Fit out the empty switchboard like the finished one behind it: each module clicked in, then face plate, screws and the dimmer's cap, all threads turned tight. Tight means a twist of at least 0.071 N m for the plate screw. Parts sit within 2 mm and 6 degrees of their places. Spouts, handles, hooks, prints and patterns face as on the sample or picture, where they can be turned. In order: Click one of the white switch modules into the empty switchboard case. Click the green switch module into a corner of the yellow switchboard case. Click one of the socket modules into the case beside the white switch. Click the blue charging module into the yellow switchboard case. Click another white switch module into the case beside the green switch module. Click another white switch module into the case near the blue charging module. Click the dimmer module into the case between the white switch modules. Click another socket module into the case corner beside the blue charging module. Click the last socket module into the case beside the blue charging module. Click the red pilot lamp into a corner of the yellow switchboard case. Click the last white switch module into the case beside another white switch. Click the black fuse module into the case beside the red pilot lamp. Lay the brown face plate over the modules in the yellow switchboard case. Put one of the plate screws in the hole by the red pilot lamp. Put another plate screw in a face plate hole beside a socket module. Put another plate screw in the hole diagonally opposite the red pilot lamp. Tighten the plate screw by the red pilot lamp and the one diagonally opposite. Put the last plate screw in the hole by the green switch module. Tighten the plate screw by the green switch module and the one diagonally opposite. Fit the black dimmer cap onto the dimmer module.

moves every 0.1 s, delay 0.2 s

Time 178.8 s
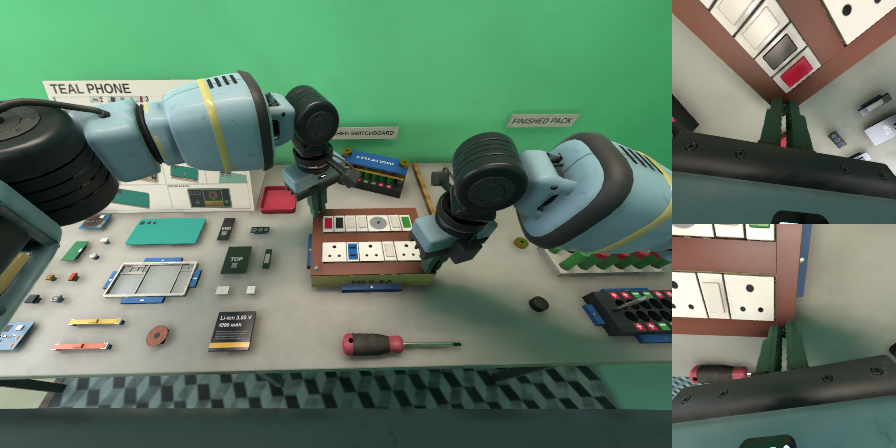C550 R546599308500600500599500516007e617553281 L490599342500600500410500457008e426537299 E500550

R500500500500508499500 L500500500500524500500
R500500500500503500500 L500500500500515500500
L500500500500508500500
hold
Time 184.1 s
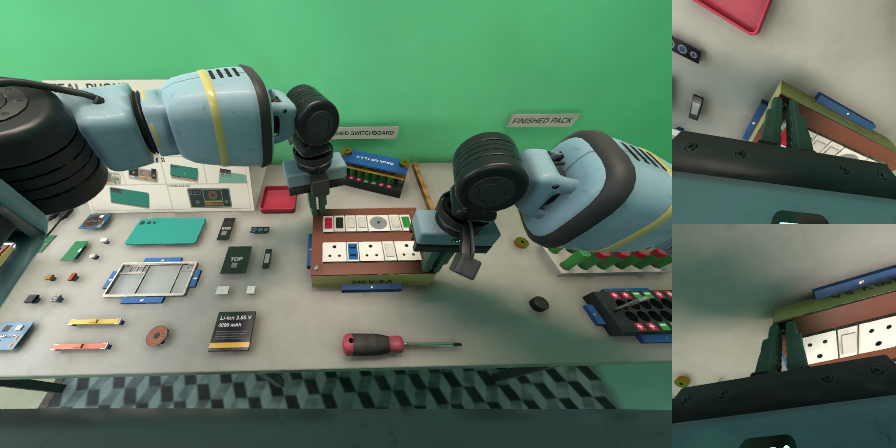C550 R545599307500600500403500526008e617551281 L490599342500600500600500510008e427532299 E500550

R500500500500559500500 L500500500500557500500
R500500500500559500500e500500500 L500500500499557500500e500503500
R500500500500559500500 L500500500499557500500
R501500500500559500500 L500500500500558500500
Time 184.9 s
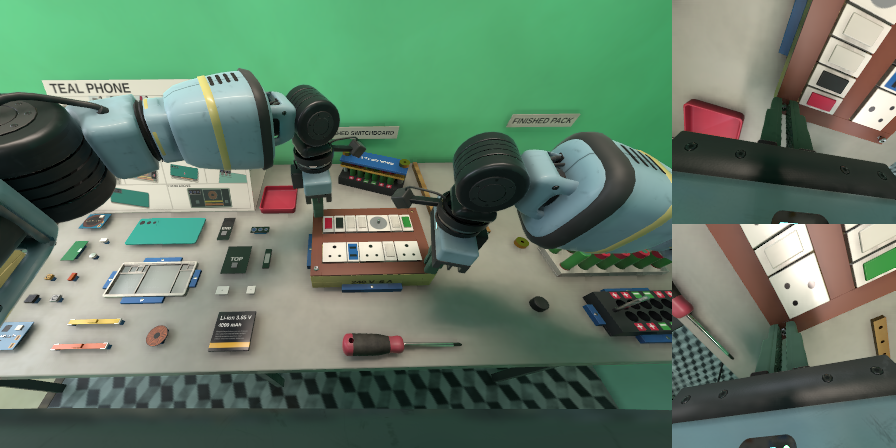C550 R545599308500600500544500590008e617553281 L490599341500600500495500400008e427536299 E500550

R500500500500559500500 L500500501500558500500e500501500
R500500499500551500500 L500500500500558500500
R500500499500537500500 L500500500500557500500
R500500499500524500500 L500500500500550500500e500500500
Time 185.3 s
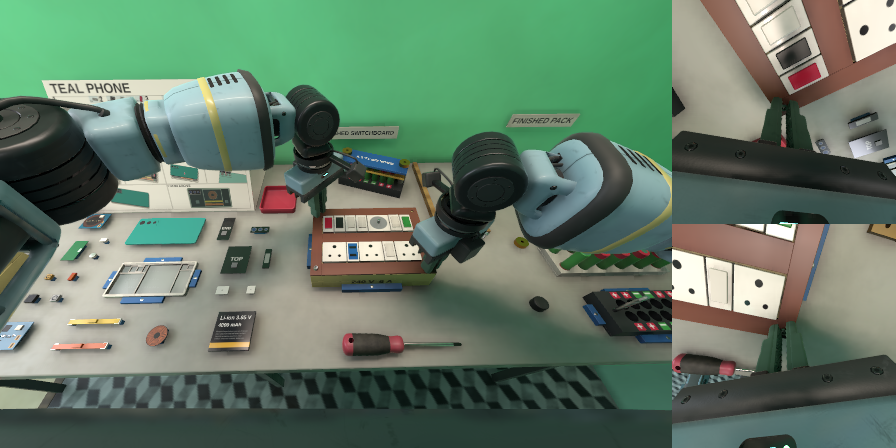C550 R545599308500600500596500527008e616554281 L490599341500600500421500439008e426537299 E500550

R500500500500515500500 L500500500500536500500
R500500500500508500500 L500500500500523500500
R500500500500503500500 L500500500500515500500
L500500500500509500500
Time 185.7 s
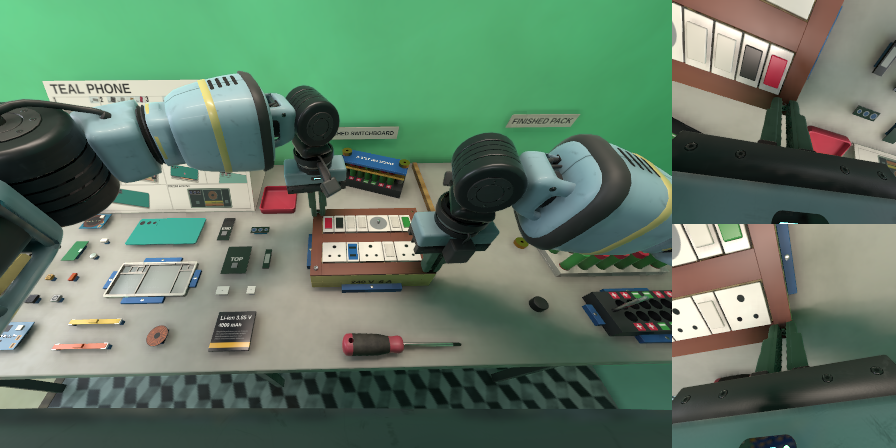C550 R545599308500600500600500502008e616554281 L490599342500600500400500491008e426537299 E500550

hold
hold
R500500500500500500510 L500500500500500500510
R500500500500500500508 L500500500500500500508
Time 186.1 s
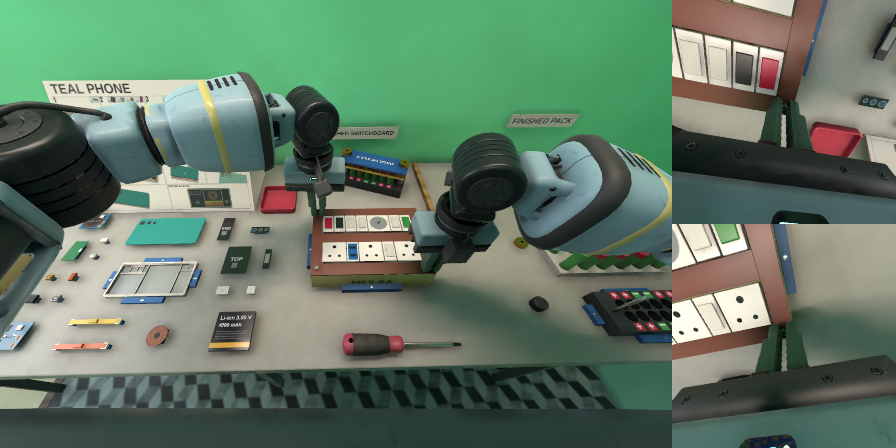C550 R546599308500600500600500501008e616554281 L490599341500600500400500499008e426537299 E500550

hold
hold
R500499500500498500500 L500500500500498500500
R500497500500490500500 L500497500500490500500
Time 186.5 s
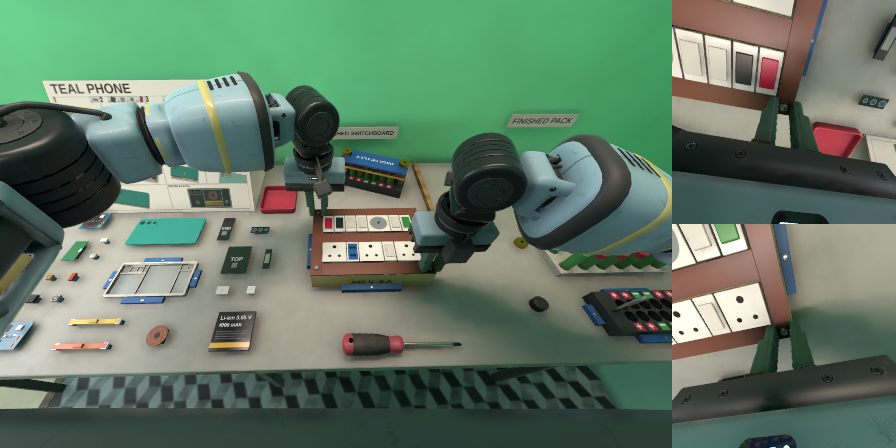C550 R546599308500600500600500501016e616554281 L490599342500600500400500499016e426537299 E500550

R500494500500480500500 L500494500500479500500
R500495500500464500500 L500495500500464500500e501494500
R500498500500450500500e501494501 L500498500500451500500e502495499
R500500500500444500500 L500499500500446500500
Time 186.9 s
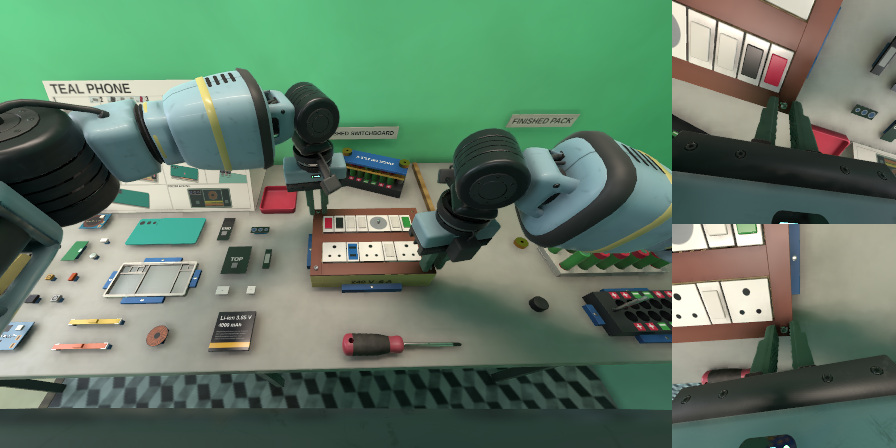C550 R545597308500600500595500532016e616553281 L490597342500600500405500468016e426536299 E500550

R500500500500442500500 L500500500500444500500e501496500
R500501500500443500500 L500501500500444500500
R500500500500443500500 L500500500500444500500
R500500500500442500500 L500500500500444500500e501497500
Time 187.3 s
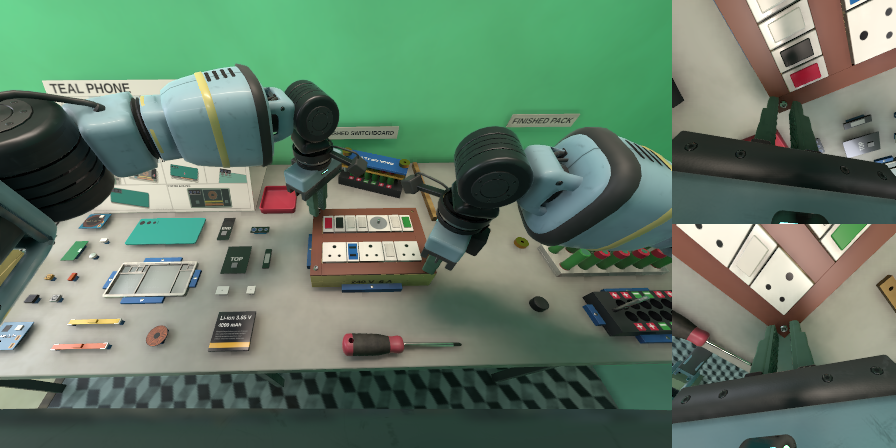C550 R545597308500600500539500592016e617552281 L490597342500600500459500409016e427535299 E500550

R500500500500443500500 L500500500500444500500
R500500500500443500500e499495501 L500500500500444500500
R500500500500443500500 L500500500500444500500e501496500
R500500500500442500500 L500499500500444500500
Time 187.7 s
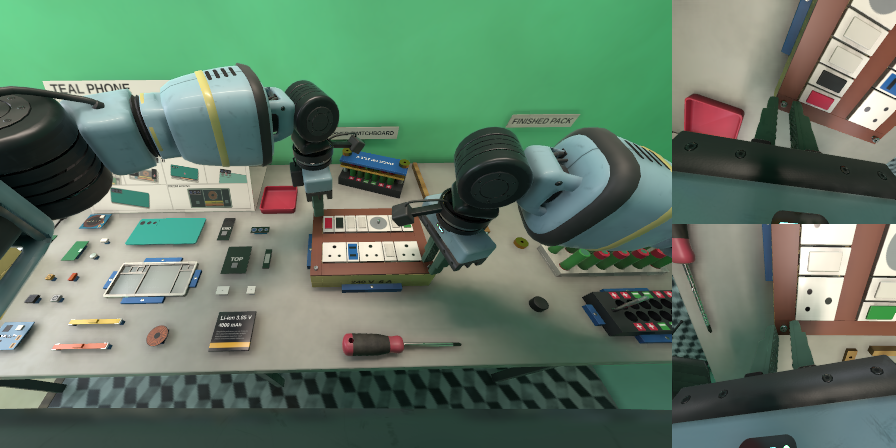C550 R545597308500600500456500590016e617551281 L490597342500600500540500408016e427534299 E500550

R501500500500442500500 L500500499500444500500e502494500
R500500500500443500500 L500500500500444500500
R500500500500443500500 L500500500500444500500
R500501500500443500500 L500501500500444500500e502496500
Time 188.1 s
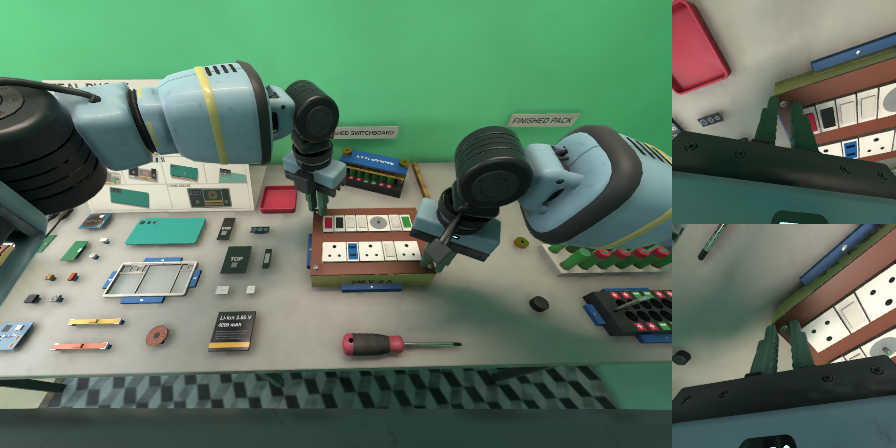C550 R546597308500600500403500525016e617551281 L490597342500600500595500469016e427532299 E500550

R500500500500443500500 L500500500500444500500
R500500500500442500500e499496501 L500499500500444500500
R500500500500444500500 L500500500500444500500
R500502500500457500500 L500500500500444500500e503493500
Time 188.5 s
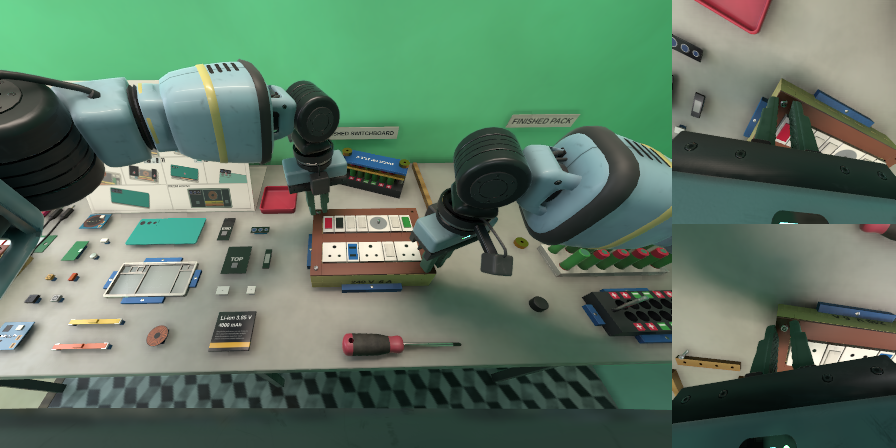C550 R545597308500600500418500443016e617550281 L490597341500600500587500549016e427530299 E500550

R500506500500471500500 L500501500500446500500
R500505500500485500500 L500503500500457500500
L500505500500471500500
L500505500500485500500
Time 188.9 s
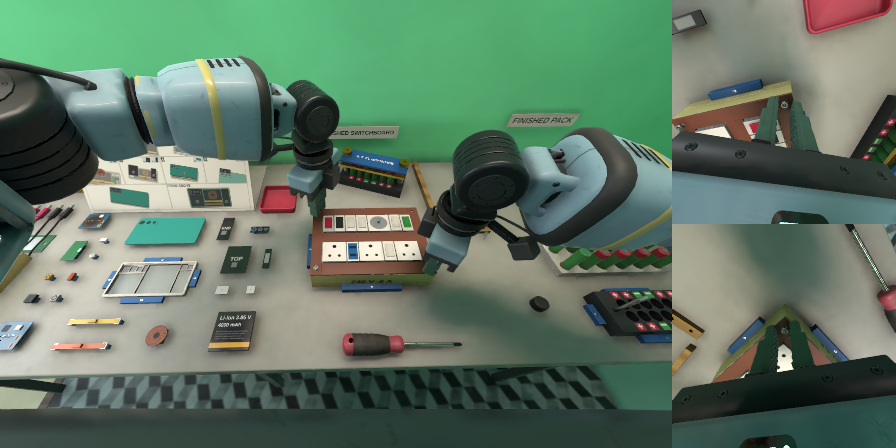C550 R546598308500600500452500412016e617550281 L490597341500600500529500596016e428528298 E500550

L500502500
hold
hold
R500500500500500500484 L500500500500501500485
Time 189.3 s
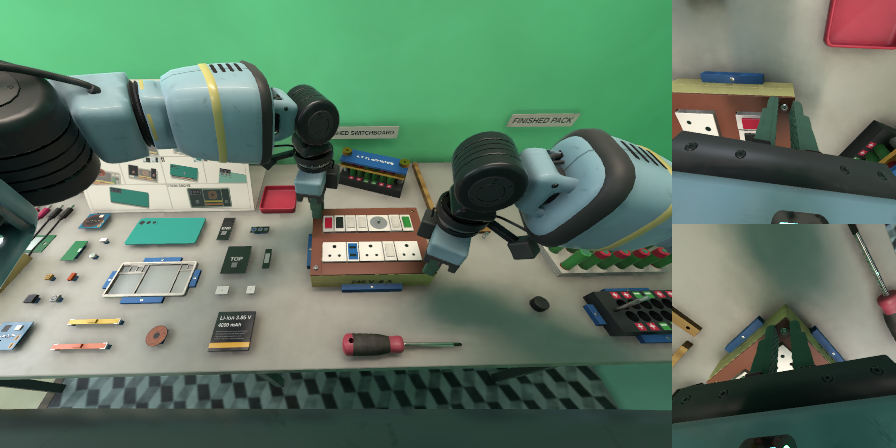C550 R546598308500600500453500412016e617550281 L490599341500600500516500599016e428528298 E500550

hold
hold
hold
R500500500500504500500 L500500500500504500500
R500500500500525500500 L500500500500523500500e501498500
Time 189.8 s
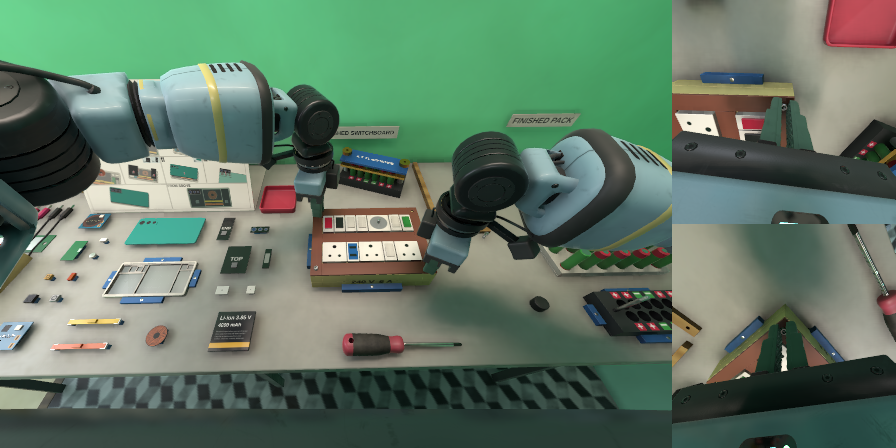C550 R546598308500600500453500412007e617550281 L490599341500600500517500599008e428528298 E500550

R500500500500546500500 L500500500500545500500
R500500500500556500500e500500500 L500500500500555500500
R500500500500559500500 L500500500500557500500
R500500500500559500500 L500500500500557500500e499506501
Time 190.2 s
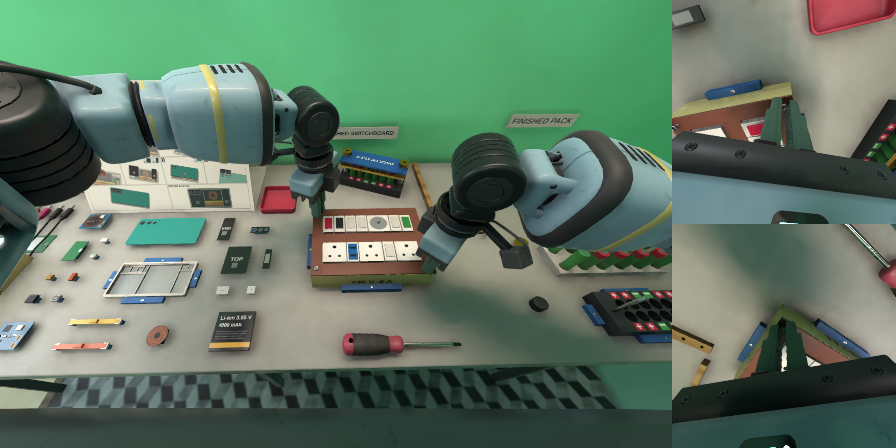C550 R546599308500600500418500442007e617551281 L490599342500600500558500581008e428530299 E500550

R500500500500559500500 L500500500500558500500
R500500500500559500500 L500500500500558500500e499502500
R500500500500559500500e500500500 L500500500500558500500
R500500500500559500500 L500500500500558500500
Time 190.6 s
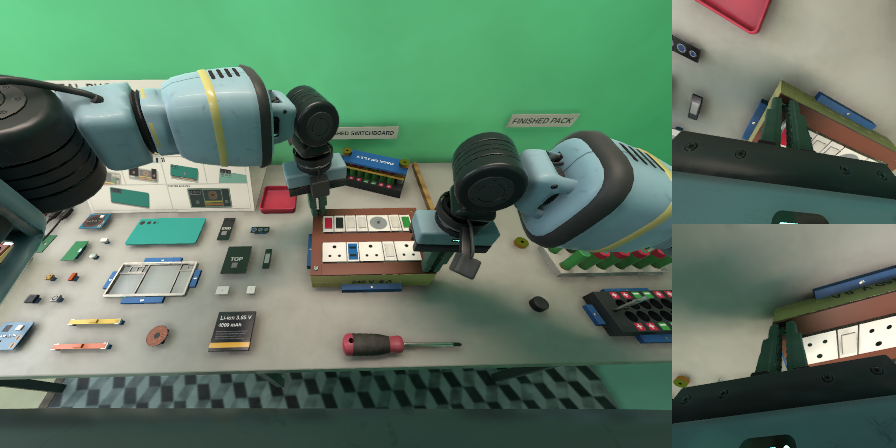C550 R546599308500600500403500526007e617552281 L490599341500600500600500510008e427532299 E500550

R500500500500559500500 L500500500500557500500
R500500500500559500500 L500500500500557500500e501503501
R500500500500559500500 L500500500500558500500
R500500500500559500500e500500500 L501500500500558500500
